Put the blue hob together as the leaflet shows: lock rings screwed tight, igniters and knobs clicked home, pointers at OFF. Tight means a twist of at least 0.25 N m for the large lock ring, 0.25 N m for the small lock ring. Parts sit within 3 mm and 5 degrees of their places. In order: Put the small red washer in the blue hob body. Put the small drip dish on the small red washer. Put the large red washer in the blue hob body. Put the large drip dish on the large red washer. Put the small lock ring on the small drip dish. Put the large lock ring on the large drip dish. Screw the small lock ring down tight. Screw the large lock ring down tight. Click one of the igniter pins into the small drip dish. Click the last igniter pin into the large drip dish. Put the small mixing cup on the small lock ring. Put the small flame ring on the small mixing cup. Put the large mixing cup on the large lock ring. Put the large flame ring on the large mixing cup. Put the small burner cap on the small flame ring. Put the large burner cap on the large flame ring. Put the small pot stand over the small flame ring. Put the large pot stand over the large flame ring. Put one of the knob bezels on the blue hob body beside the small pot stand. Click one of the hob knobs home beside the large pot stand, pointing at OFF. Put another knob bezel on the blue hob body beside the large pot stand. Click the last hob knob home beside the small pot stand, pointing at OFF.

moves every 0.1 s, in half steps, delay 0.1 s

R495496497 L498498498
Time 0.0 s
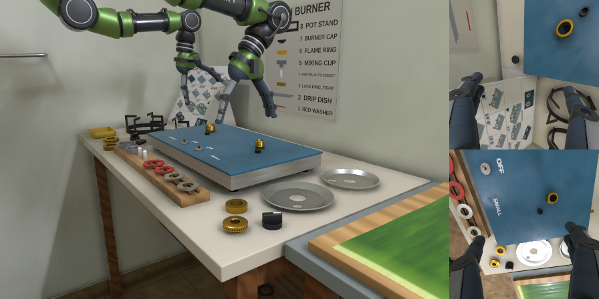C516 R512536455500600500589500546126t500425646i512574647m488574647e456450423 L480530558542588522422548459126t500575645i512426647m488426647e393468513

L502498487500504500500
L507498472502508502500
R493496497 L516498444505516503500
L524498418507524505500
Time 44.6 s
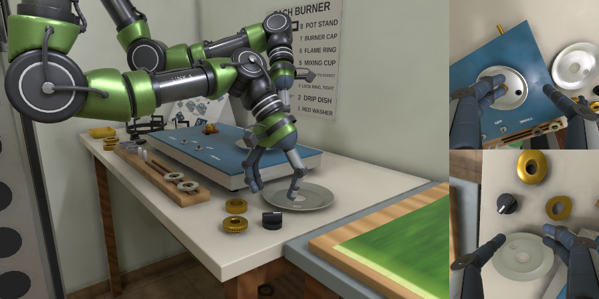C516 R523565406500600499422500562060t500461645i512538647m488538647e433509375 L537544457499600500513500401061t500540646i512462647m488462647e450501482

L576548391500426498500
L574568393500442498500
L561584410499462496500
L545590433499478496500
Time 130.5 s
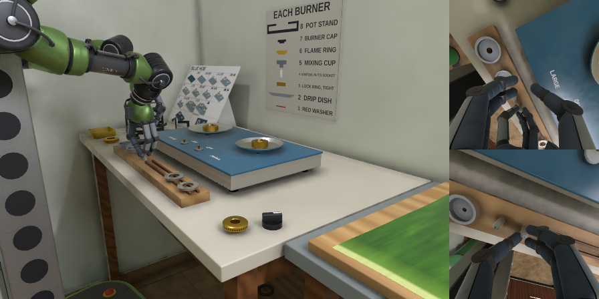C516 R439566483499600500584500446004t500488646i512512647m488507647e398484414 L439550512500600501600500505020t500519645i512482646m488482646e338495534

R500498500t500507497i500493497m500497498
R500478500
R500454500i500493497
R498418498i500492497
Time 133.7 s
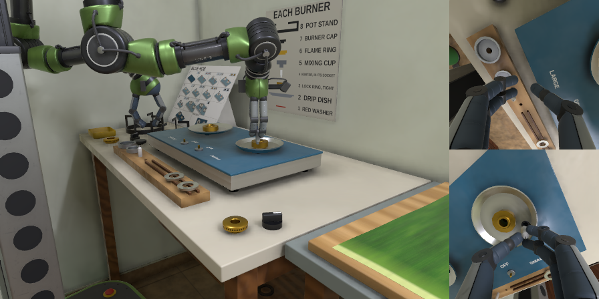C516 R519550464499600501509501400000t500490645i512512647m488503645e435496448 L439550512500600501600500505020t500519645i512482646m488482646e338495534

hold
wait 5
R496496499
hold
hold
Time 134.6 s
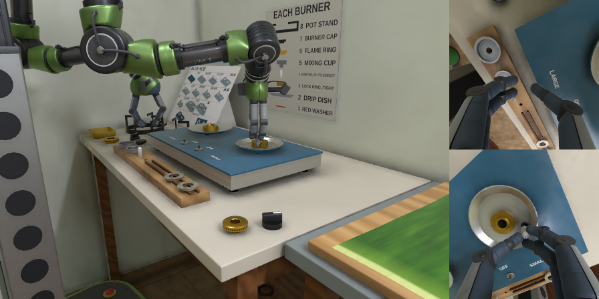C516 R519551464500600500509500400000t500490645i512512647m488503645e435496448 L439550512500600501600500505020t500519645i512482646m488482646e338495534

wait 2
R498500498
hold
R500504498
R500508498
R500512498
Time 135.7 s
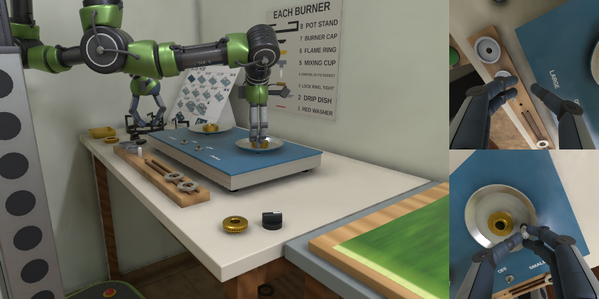C516 R519553464500600500509500400000t500490645i512512647m488503645e435496448 L439550512500600501600500505020t500519645i512482646m488482646e338495534

Ri500491497
hold
hold
R496500503t500509496i500487495m500495498
R497500505t500518491i500480491m500489494
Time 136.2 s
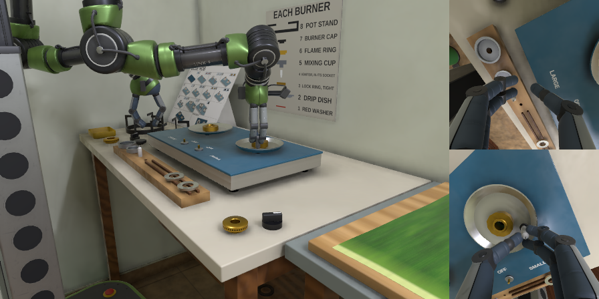C516 R519553464500600500509500400000t500490645i512511647m488503645e435496448 L439550512500600501600500505020t500519645i512482646m488482646e338495534

R497502507t500524486i500475487m500484491
R497506507
R497510505t500522488i500474487
R496514503t500521488i500474486m500490494
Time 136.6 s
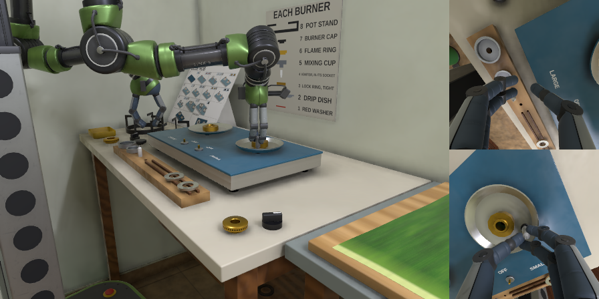C516 R519553464500600500509500400000t500493643i512512646m488497642e435496448 L439550512500600501600500505020t500519645i512482646m488482646e338495534

R496518503
R496522503
R496524503
R496526501
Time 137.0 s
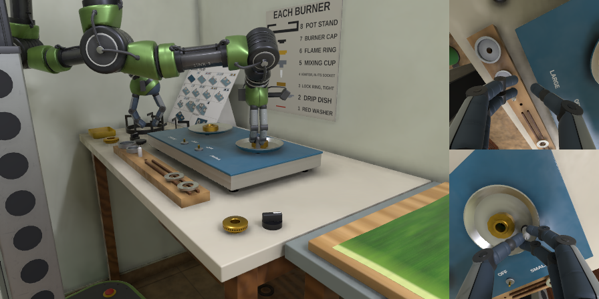C516 R519554465500600500509500400000t500493643i512512646m488497642e435496448 L439550512500600501600499505020t500519645i512482646m488482646e338494534

R496524501
R496528501t500522487i500477490
R498498500
R498498498500500502500
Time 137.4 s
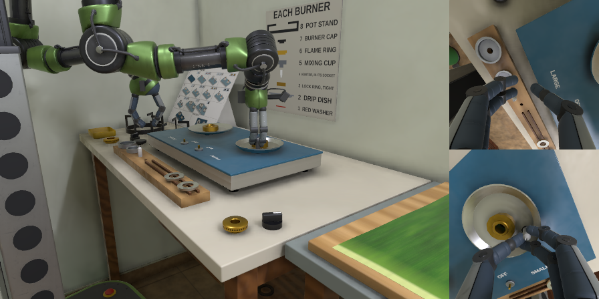C516 R519556465501600500509500400000t500494642i512512645m488497642e435496448 L438550512501600501600499505020t500519645i512482646m488482646e338494534

hold
hold
hold
hold
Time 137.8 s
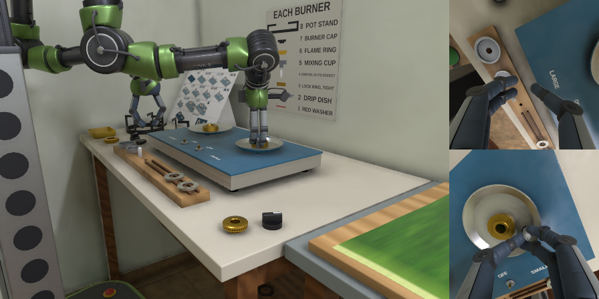C516 R520555465500600500509500400000t500494642i512512646m488497642e434496448 L439550512500600501600500505020t500519645i512482646m488482646e338495534

R496498501t500517491i500479491m500493496
R496494501t500514493i500482493m500496498
R496490501t500511495i500484494m500498499
R496486501t500510496i500486495m500499500
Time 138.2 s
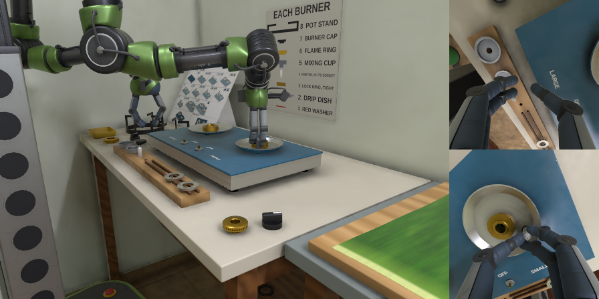C516 R519555465500600500509500400000t500493643i512513646m488498642e435496448 L439550512500600501600500505020t500519645i512482646m488482646e338495534

R496484501t500509497m500499500
R496500501t500508497i500488496m500500501
Rt500508496m500499500
Rt500509495i500487495
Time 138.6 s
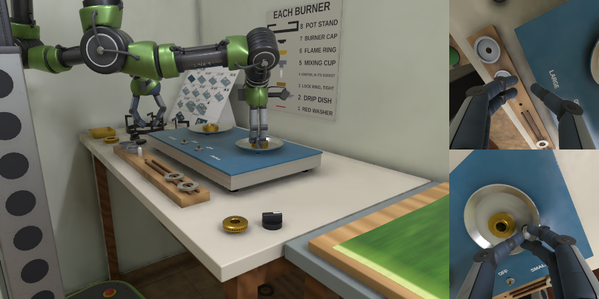C516 R519554465500600500509500400000t500492644i512513647m488500643e434496448 L439550512500600501600500505020t500519645i512482646m488482646e338495534

Rt500509496m500498499
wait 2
R498500500t500505498i500492498m500499500
Rt500501500i500499500m500499500
R500498500t500499500i500501500m500501500
R498496500t500497500i500503500m500503500
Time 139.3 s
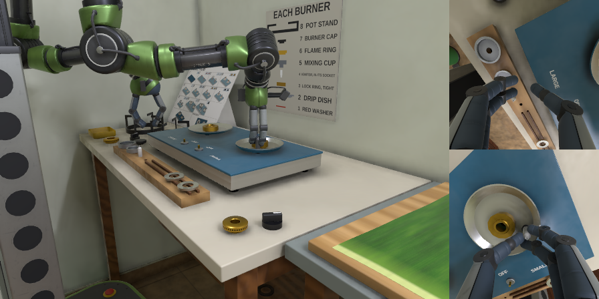C516 R519554465500600500509500400000t500492644i512514648m488500644e434496448 L439550512500600501600500505020t500519645i512482646m488482646e338495534

Rt500496499i500503499m500505500
R498496500t500495500i500505499m500511501
Rt500495501m500511502
Rt500496501i500501500m500510502
Rt500497501i500498500m500506502
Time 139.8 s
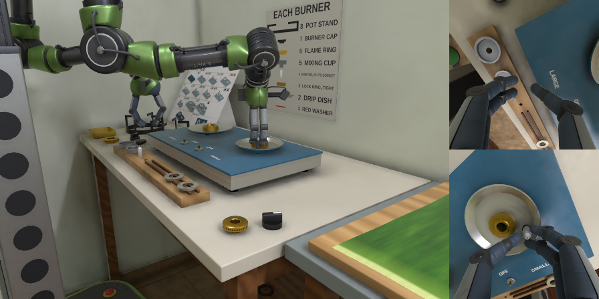C516 R519554465500600500509500400012t500486645i512519647m488510645e435496448 L439550512500600501600500505020t500519645i512482646m488482646e338495534

Ri500497500m500504501
R498496498 L497498496
R498480498 L495494485500502500500
R496462501t500499500 L492490467500506500500
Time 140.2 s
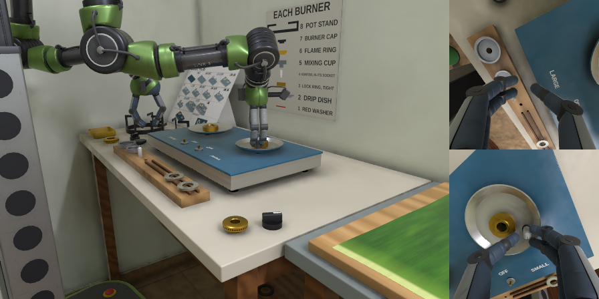C516 R519554465500600500509500400015t500484645i512517647m488515646e435496448 L439550512500600501600500505020t500519645i512482646m488482646e338495534

R489448506 L485494440500520500500
R476444515t500495500i500504500m500505500 L481502416500530500500
R453454531500502502500t500487500i500513500m500513500 L479522406500534500500
R427470548t500485500i500515500m500516500 L480538412500530500500
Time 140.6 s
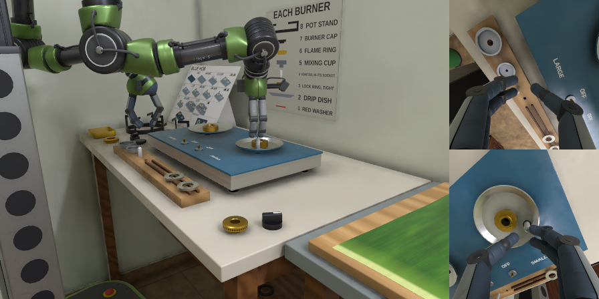C516 R518548466500600500509500400018t500482645i512517647m488516646e434496448 L437549504500600501600500497020t500519645i512482646m488482646e339495535

R406490564500504500500 L484546436500522500500
R393508572500506500500i500506500 L489542461
R402528567 L492528481
R420542553
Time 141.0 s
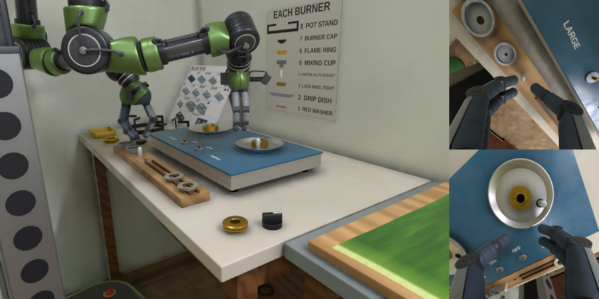C516 R506545474500600500507500400047t500468645i512531647m488532646e422496447 L435556493500600501599500484020t500519645i512482646m488482646e342495536

R447544534
R471540518
R487526506 L500502500
hold
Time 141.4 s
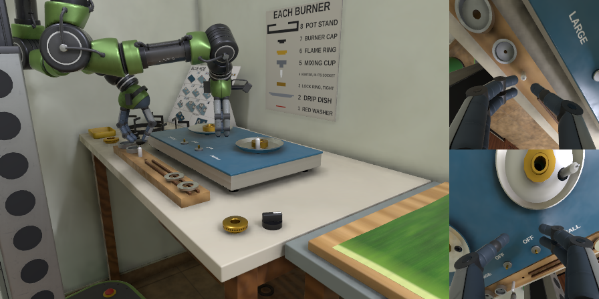C516 R496551481500600500506500400048t500467645i512532647m488532646e414495444 L435557492500600501599500483020t500519645i512482646m488482646e342495536

hold
hold
hold
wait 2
L498516498498500500500
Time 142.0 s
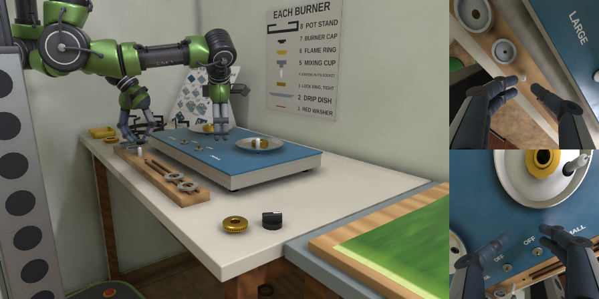C516 R496553481499600500506500400048t500467645i512532647m488532646e413495444 L435558492500600501599500483020t500519645i512482646m488482646e342495536

L497532496
L497542496
L498542498t500496500i500503500m500504500
L498530498t500495500i500504500
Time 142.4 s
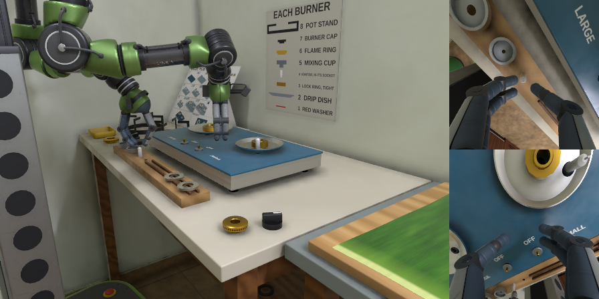C516 R496553481499600500506500400048t500467645i512532647m488532646e413495444 L435561492500600500599500483020t500519645i512482646m488482646e342495536

L498520498t500495500m500505500
Lt500495500i500504500m500505500
Lt500495500i500504500m500505500
Lt500495500i500504500m500505500
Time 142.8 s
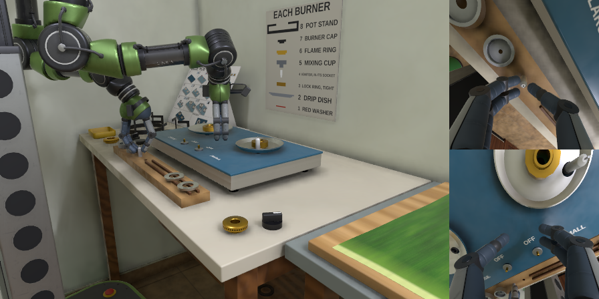C516 R496553481499600500506500400048t500467645i512532647m488532646e413495444 L435565492500600500599500483010t500513646i512486646m488487646e343495536

Lt500497500i500499500m500505500
Lt500501500i500499500m500505500
Lt500498499i500502500m500501500
Lt500495498i500505499m500501499
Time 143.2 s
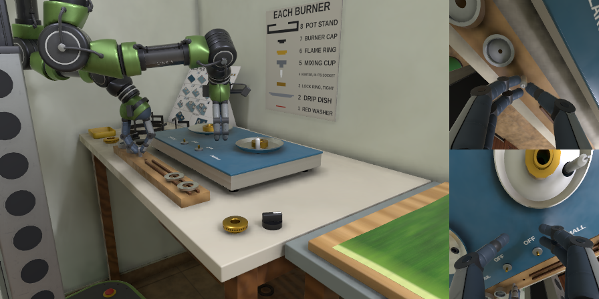C516 R496553481499600500506500400048t500467645i512532647m488532646e413495444 L435565492500600500599500483004t500511646i512486647m488494647e343495536

L498496500t500491497i500507498m500503498
L498480500t500492497
L502460502i500508497
L514436508i500509497m500502499
